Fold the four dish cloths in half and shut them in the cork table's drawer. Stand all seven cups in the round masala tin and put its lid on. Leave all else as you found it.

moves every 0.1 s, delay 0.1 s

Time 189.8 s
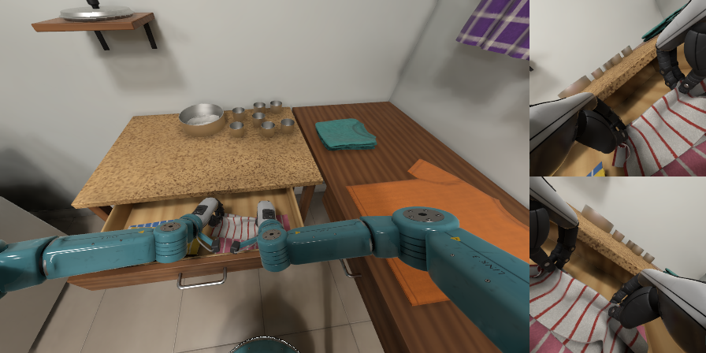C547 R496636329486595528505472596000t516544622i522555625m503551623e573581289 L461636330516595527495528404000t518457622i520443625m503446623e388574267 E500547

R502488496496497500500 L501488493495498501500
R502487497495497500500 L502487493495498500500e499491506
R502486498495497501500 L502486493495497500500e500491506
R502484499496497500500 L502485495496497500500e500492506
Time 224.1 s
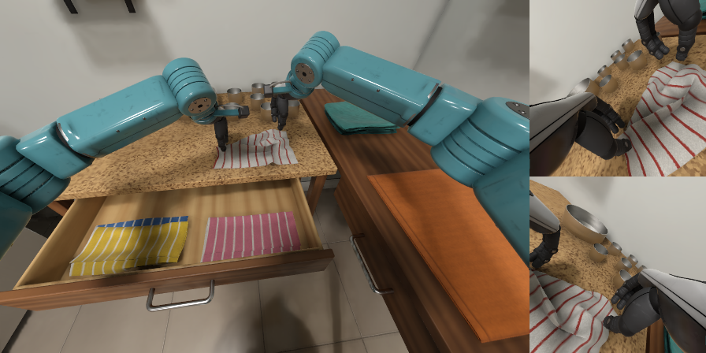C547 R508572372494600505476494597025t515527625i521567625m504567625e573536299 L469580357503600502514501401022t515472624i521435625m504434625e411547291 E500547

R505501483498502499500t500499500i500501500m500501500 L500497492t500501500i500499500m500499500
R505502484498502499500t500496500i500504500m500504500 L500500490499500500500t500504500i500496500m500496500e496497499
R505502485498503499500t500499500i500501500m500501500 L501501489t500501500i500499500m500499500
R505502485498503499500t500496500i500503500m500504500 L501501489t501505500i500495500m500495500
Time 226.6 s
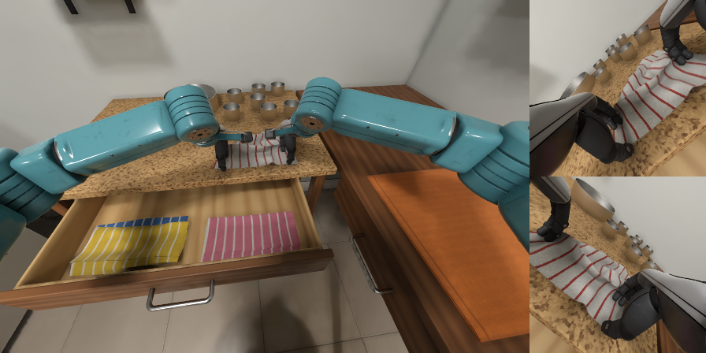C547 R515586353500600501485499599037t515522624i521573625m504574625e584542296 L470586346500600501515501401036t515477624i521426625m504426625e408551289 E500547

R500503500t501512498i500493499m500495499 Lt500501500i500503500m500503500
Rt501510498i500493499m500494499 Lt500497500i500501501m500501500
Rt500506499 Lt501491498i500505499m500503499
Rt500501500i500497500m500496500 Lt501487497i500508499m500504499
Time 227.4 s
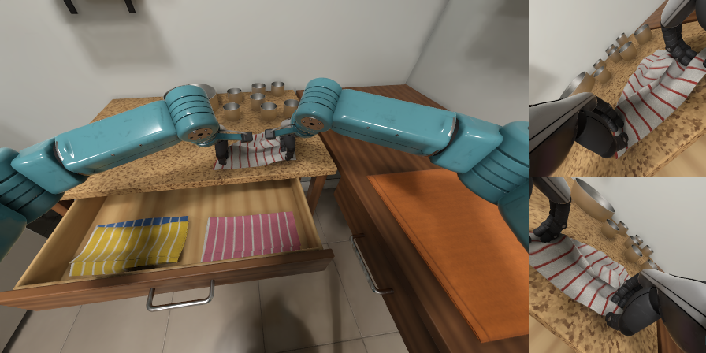C547 R515586354500600501485499599019t516533623i521566625m504568624e584542296 L470587346500600501515501401011t517460620i521436624m504432624e408551289 E500547

Rt500503500i500497500m500496500 Lt500497499i500504499
Rt500504499 Lt500501501i500501500
Rt500507498i500495499m500495499 L500502500m500503500
Rt501508497i500493498m500494499
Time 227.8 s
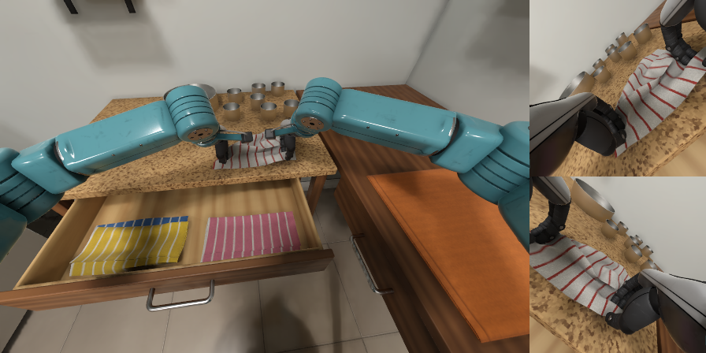C547 R515586354500600501485499599016t516535623i521565625m504567625e584542296 L470587346500600500515501401003t517456619i521441622m504435623e408551289 E500547

Rt500505498i500494498m500496499 Lt500501502i500501501
R500502499 Lt500501501m500503500
Rt500506498i499494498m500497499 Lt500497500i500503500m500504500
Rt501506498 Lt499512503i500496502m500501502
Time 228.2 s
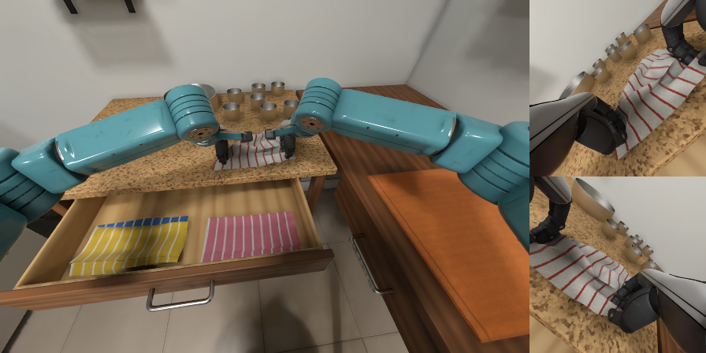C547 R515586353500600501485499599005t516541621i521559623m504563624e584542296 L470587346500600500514500401003t517457621i521442623m504437624e408550289 E500547

Rm500497499 Li500494502
Rt501503500i500497500m500497500 Li500493502m500500502
Rt500501500i500498500m500498500 Lt499506502i500495502
Rt500500501i500499501 Lt499505502i500496502
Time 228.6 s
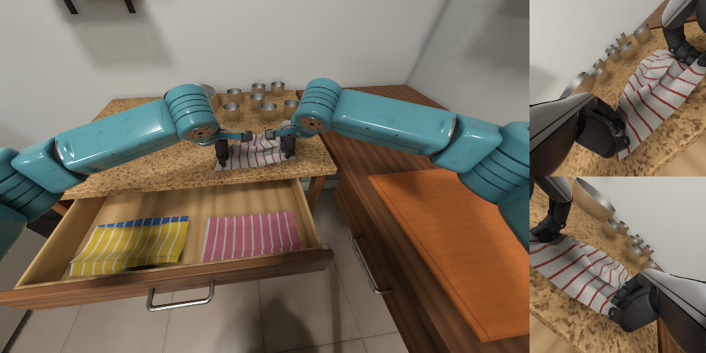C547 R515587353500600501485499599001t516543621i521557623m504561624e584543296 L470586346500600501514501401014t516466623i521438625m504437625e408550289 E500547

Rt500498501i500500501m500499500 L500504500
Rt500497502i500502501m500500501 Lt499505501
Rt500496502 L500502500
Rt500498501 L500500500t499506501
Rt500501500i500499500m500498500 L500500500m501499501
Li501497500
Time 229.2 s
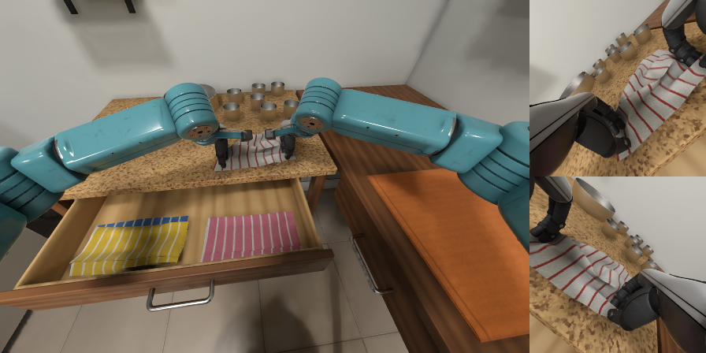C547 R515586353500600501485499599004t516540623i520558624m504560624e584542296 L470586346500600500514500401018t515470625i521437626m504438626e408550289 E500547

R500500500 Lt500501500m500499500
hold
Lt500499499i500501499
Rt500501500 Li499502499
Lt500498499i499503499
Rt499500500 Lt500498500m500500499
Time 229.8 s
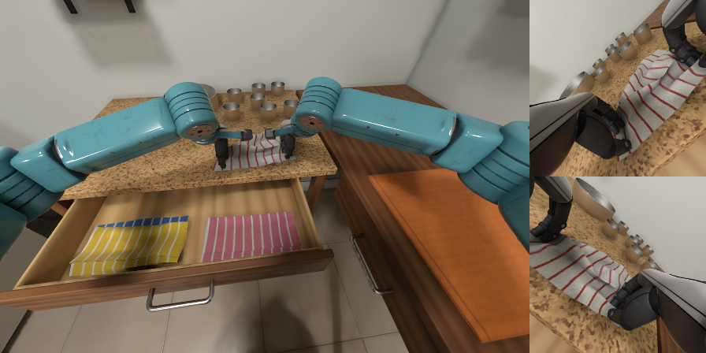C547 R515586353500600500485500599002t516541623i520557624m504559624e584542296 L470586346500600500514500401019t515471624i521436625m504437626e408550289 E500547

Rt500499500 Lt500501500i500498500m500497499
Rt500502500i500498500m500498500 L500499500t500502500i500497500m500496499
R500501500t500503499i500497499 L500497500t500501500i500498500m500498500
Rt501509497i500494498m500496499 L500496500t500504500i500496500m500496500
Rt501513495i500492497m501495498 L500496500t500502500i500498500m500499500
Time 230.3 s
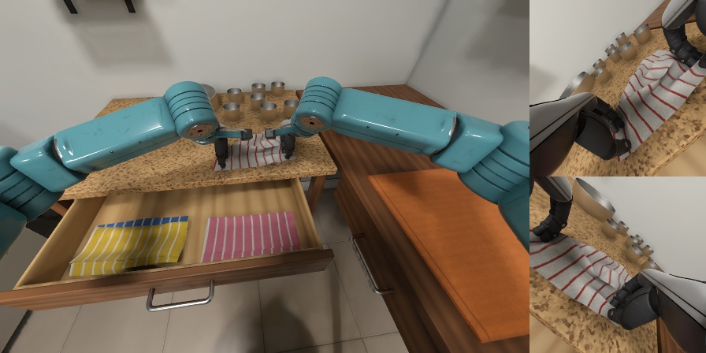C547 R515586353500600501485499599001t516541623i520556624m504558625e584542296 L470585346500600500514500401022t515472624i521435625m504434625e408550289 E500547

Rt502516493i500489496m501493498 Lt500505500i500495500m500495500
Rt502517492i499488495m501493497 Lt501502500i500499500m500499500
Rt503525487i499483492m500491496 Lt501505500i500495500m500495500
R499502500t503527487i499482492m500490496 Lt500502500i500499500m500499500
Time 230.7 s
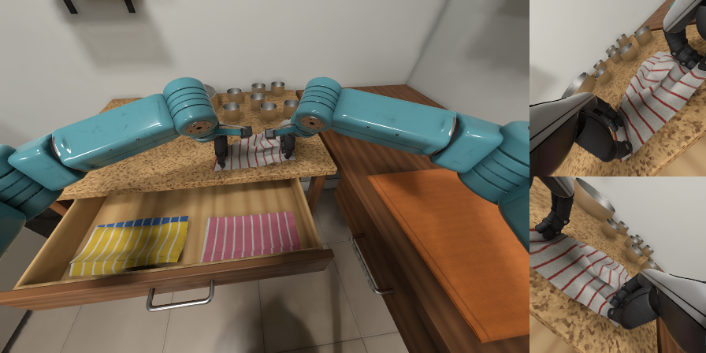C547 R515586353500600501485499599000t516542623i521556624m505557625e584542296 L470584346500600500514500401030t515475624i521431625m504430625e408549290 E500547

Lt500505500i500495500m500495500
Rt502527486
Rt504526486m501489495
Ri492488494
